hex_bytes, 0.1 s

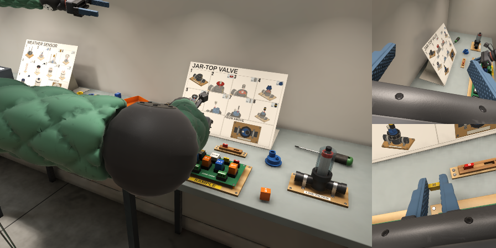R 66 478 916, 35 65 68, 89 0 -45, 18. L -345 95 1237, 98 16 -11, -14 21 -97, 110. Base. Camera 577, 0 44 90, 100 -1 0

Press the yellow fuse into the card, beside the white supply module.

7A16E57AF800800800FED800800800800800800000800800800
